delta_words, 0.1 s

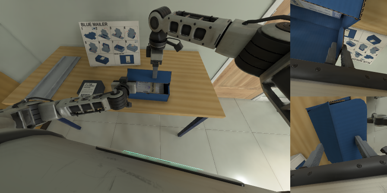R 50 333 390, 0 100 -1, -9 -1 -100, 81. L -91 395 384, 7 40 91, -100 3 6, 13. Base. Head 12 56. Camera 535, 0 83 56, 100 0 0

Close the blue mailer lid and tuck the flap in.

R right 1 down 2 away 1 tipaway 0 close 1 L up 1 near 3 tipaway 0 close 1 B500500500
